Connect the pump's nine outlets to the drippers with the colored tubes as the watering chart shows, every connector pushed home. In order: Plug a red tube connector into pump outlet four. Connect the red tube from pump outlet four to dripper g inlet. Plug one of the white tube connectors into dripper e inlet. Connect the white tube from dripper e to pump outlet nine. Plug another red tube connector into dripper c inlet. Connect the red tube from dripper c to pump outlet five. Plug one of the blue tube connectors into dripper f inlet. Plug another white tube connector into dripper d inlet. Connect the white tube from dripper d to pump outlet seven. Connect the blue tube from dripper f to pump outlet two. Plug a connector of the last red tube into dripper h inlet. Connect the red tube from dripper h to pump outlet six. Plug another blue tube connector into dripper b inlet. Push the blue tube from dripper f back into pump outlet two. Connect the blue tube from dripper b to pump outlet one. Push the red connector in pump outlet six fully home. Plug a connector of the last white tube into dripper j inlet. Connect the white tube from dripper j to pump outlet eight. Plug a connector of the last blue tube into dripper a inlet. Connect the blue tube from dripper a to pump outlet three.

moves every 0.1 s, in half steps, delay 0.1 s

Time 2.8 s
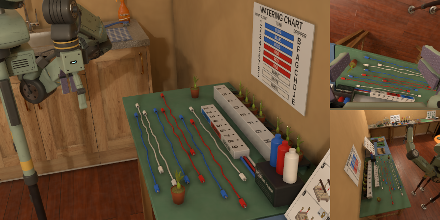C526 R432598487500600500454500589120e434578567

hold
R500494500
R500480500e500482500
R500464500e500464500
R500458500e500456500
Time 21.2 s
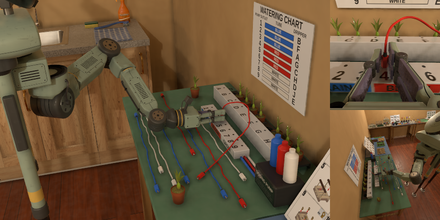C526 R542660574597506522522500402013e433606618

hold
R496502499
R480494496
R463486490e485482503
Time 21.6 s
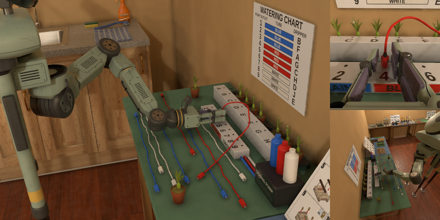C526 R541659574597506522522500402024e433606618

R453482488497496504500
R453482490492492509500
R464482489487486516500
R478486485481484523500
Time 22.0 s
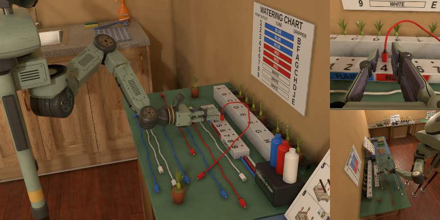C526 R532656571597510524524498403024e429601619

R488486477478484526500
R494486470477484524500
R496484458476486526500e526482483
R494486450476488526500e529508489
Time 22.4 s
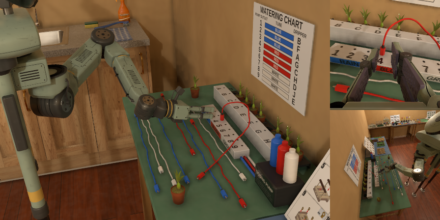C526 R529653567590530532537489408024e431594616

R487488442476488528500e533512490
R481490435476488530500
R476490428480490531500
R472494425482490529500
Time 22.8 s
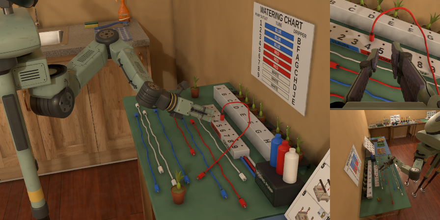C526 R526650554578554532548481414024e438595613

R470496418481490531500
R470496414481490533500
R474496415481490531500
R477498414481490531500e560500447
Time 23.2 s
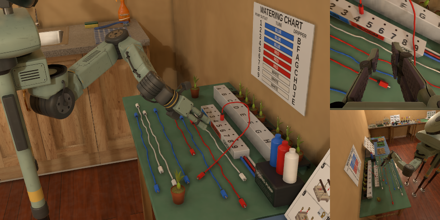C526 R520648537562574528558482421024e451594604

R481502414481490531500e552490447
R485502415480490531500e548492444
R488502416480490531500e548506446
R492504419480490531500e547522448
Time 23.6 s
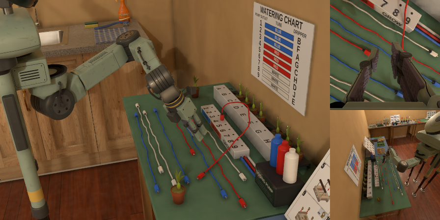C526 R516648519541589520568485428024e463593593

R495508424480492531500e542528451
R500508431480490529500e535526458
R502510439478490528500
R502512447478490530500
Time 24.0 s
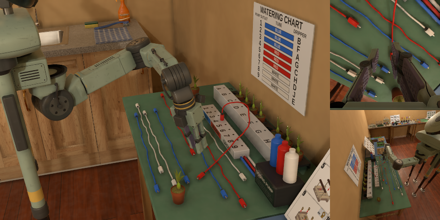C526 R515649504521597510574490434024e472597582

R502516462480492531500
R503514476482492527500
R500510488488494518500
R501504496
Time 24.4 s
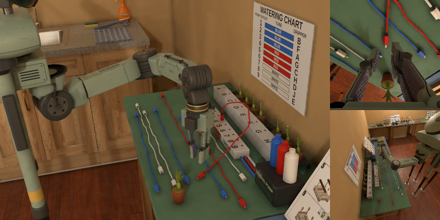C526 R515652493497600494581499441024e477606577

hold
hold
R506522509503504496497
R513546517507506495500e499508504
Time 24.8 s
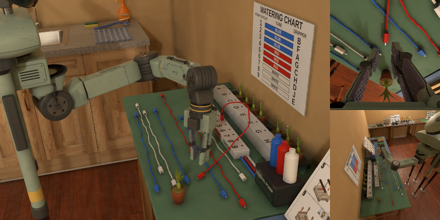C526 R515653493494599492581500442024e477607576

R517554518507506493500
R515548517507506493500
R508542510
R502536502
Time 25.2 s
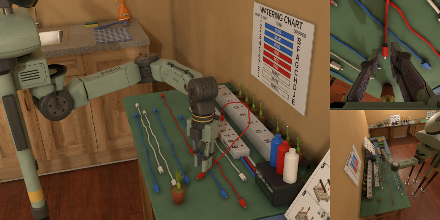C526 R518662496497600496579500439021e477610577

R500530500
R500524502
R500514500
R500512500500500500479
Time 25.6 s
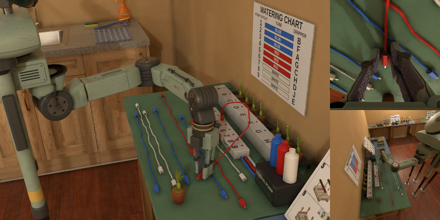C526 R519669497498600497579500438021e477614578

hold
hold
hold
hold
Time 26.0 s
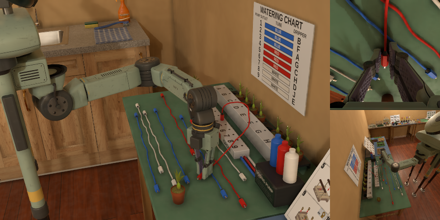C526 R519669496500600497578498438014e477614578

hold
hold
hold
hold
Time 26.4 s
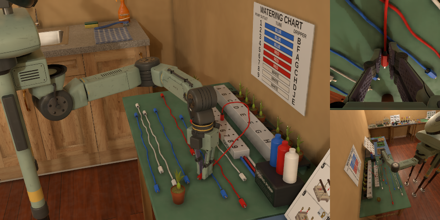C526 R519669496500600497578498438013e477614578

hold
R498494508507504493500e498480502
R502476513514510480500e496462501
R507464518516514473500e490454508
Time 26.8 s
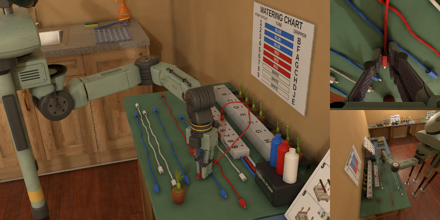C526 R519668497504600500577497436013e477612578

R508462520514516470500e487458512
R513462527514516470500e482456517
R514466531514516470500
R516468534516516471500
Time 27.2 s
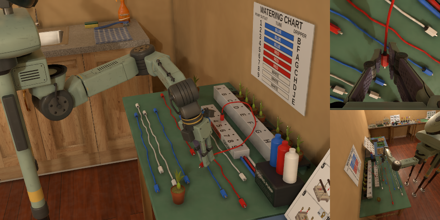C526 R521660502526596510567489427013e474603581

R518470534516514471500
R519472537514514470500
R521476539514514470500
R520476543517516469500
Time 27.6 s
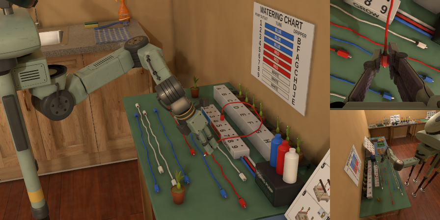C526 R525653510549586516555484418013e469596586

R520478541517516469500e468472528
R522478541515514468500
R521480539514514470500
R520484535516514471500e478508530
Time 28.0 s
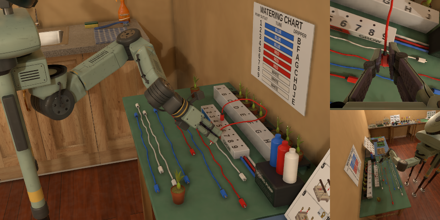C526 R530649519569570519542483411013e462591592

R520486533517514469500e481526533
R518490530515512468500e479520532
R516490530515512468500e479510524
R515490526517512469500
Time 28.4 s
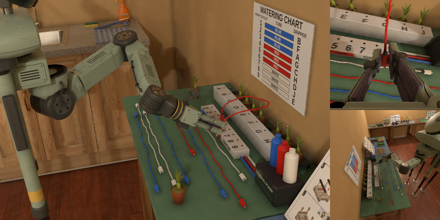C526 R534646526585550518529486405013e457594599

R516492522517512469500
R517496518515512468500
R517498516515512468500
R520500512517510469500
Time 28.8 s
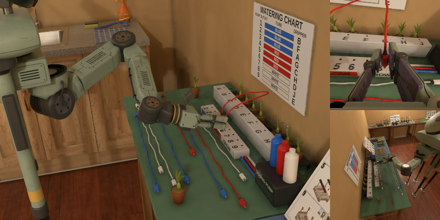C526 R537644531595527515517492402013e454595602

R525500509516508471500
R549504508511506478500
R574506507507504487500
R592508508e524512480
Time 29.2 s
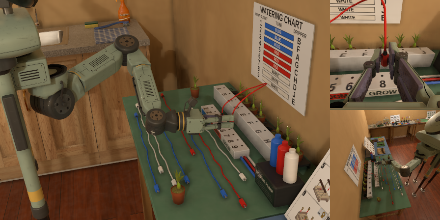C526 R546645533599508511511499401013e456599602

R594508509e525504477
R584506509e523508478
R574504509
R560504506
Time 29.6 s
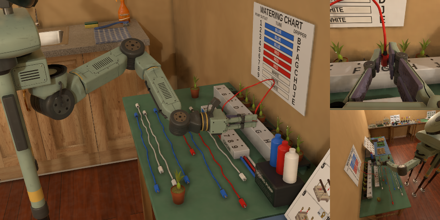C526 R565646535599506511511500401013e461602598

R546502503
R526502501
hold
hold
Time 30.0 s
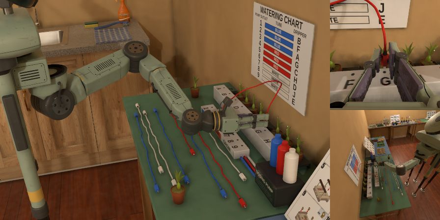C526 R573647536599507511511500401013e464604595

hold
hold
R500506500
R502514500
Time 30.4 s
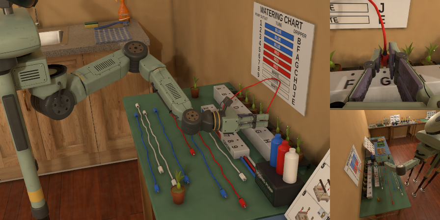C526 R573647536599507511511500401013e464604595

R502518500
R500520500
R500520500
R500522500
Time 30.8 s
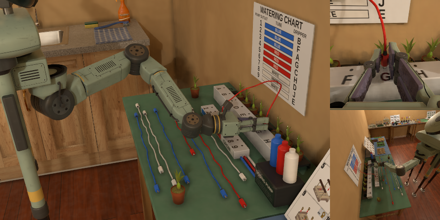C526 R573651536599506511511500401013e465607595

R500526500
R500532500
R500528500
hold
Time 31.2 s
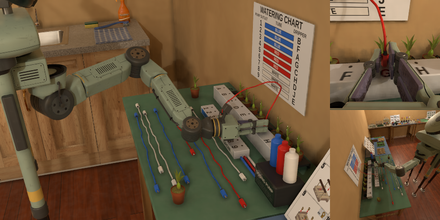C526 R573653536599504511511500401013e465610595

hold
R502508500
R502496500
R502494500
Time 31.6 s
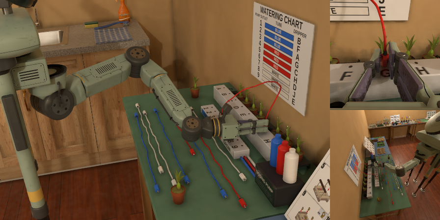C526 R573652536599505511511500401013e465610595

R500494500
hold
hold
R500498500500500498515e503496496
R500500500500500498510
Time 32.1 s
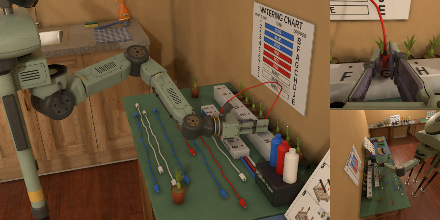C526 R573652536599507511511500401013e465608595

hold
R496504499
R480494498
R460486496
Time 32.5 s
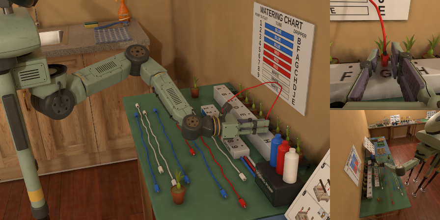C526 R573652536599506511511500401023e465608595

R440488494
R424494495
R410494492e475484522
R402494490e478482518
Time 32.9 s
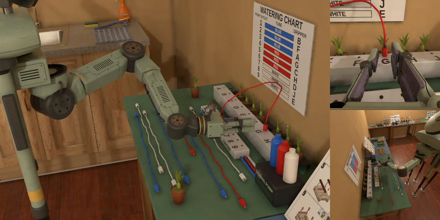C526 R558650534599507510510500401023e461605599

R412494490496506499500
R428494492492512498500
R456494495488522498500
R480494496484530497500
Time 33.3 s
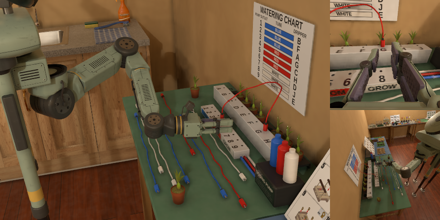C526 R541648532600506504504496400023e454602605

R490494498484534497500
R491494496484536497500
R490492498488536500500
R490488500489538502500
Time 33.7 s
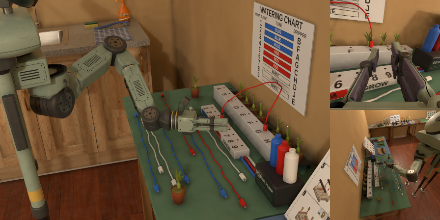C526 R538647531598503479479485403023e441603613

R489484504495538505500
R488482508500538508500e429496526
R485478513508536512500e428492524
R482474521514534513500e429496520
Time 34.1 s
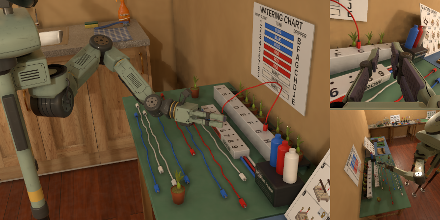C526 R536643532588507453455481413023e427602620

R478466530520530514500e427504520
R472462537523526517500
R467456542525524515500
R463454550527524516500
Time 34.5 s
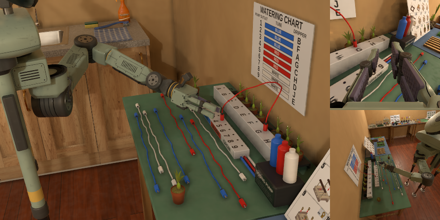C526 R530635539575524438439487421023e412602624

R460452557527524516500
R454448564525524515500
R451448570526526513500
R448452573524526513500
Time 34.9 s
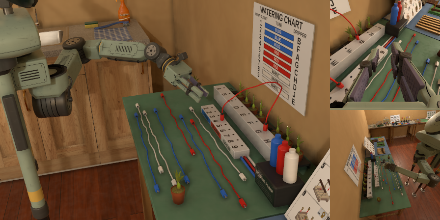C526 R521625552560545434428495431023e401604625

R450458576522526515500e489476496
R452464578523528517500
R455472583523528517500
R461482584523526517500
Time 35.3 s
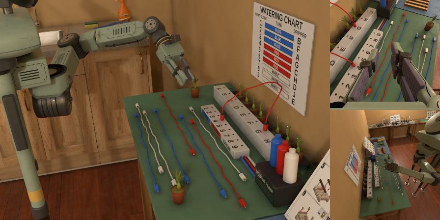C526 R510616568541562433416497445023e398599625

R469492583525526515500
R475504581527526516500
R484518578529522516500e535464487
R493528574532520515500e538464485
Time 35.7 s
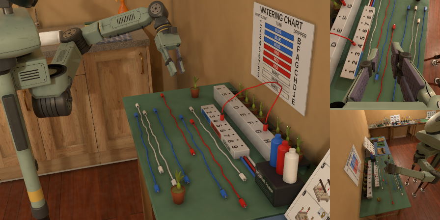C526 R503615584524576439409496459023e402594623

R503538568534516513500
R512546562534514511500
R521556559536512511500
R526562554537510510500
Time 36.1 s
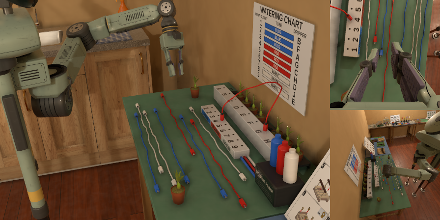C526 R503624601508591459405495470023e409588620

R531568547539508508500
R534570542540506506500
R540572537540506504500
R542574533538504502500e543508490
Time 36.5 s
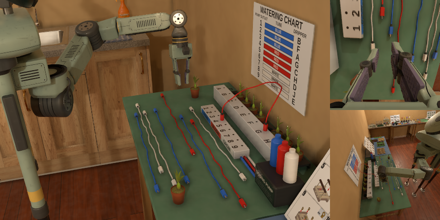C526 R509636610501598482404496474023e418587618

R540572524536502503500e542524494
R531564517530502502500
R519540508518502502500
R508514502508500500500
